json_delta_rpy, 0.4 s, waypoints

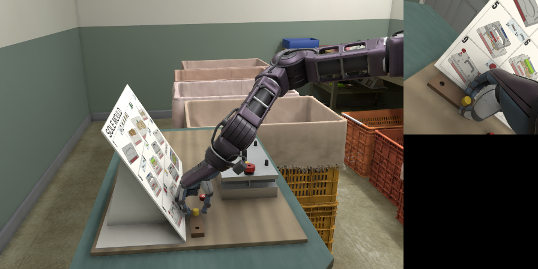R 562 36 36, 1 0 -100, 96 29 1, 25, tips 13 20 105, 20 58 105, 6 58 105, -8 34 55, -18 32 50. Base. Camera 367 758 483, 22 -91 -34, -97 -23 -2

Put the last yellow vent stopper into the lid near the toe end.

{"arm": {"position": {"x": 0.3, "y": -0.1, "z": -0.1}, "grip": 0.13, "thumb": {"thumb_x": -0.5, "thumb_y": 7.4, "thumb_z": -0.5}, "index": {"index_x": 0.0, "index_y": -8.9, "index_z": 0.0}, "middle": {"middle_x": 0.0, "middle_y": -7.1, "middle_z": 0.0}, "ring": {"ring_x": 0.0, "ring_y": 0.0, "ring_z": 0.1}, "little": {"little_x": 0.2, "little_y": 0.0, "little_z": 0.1}}}
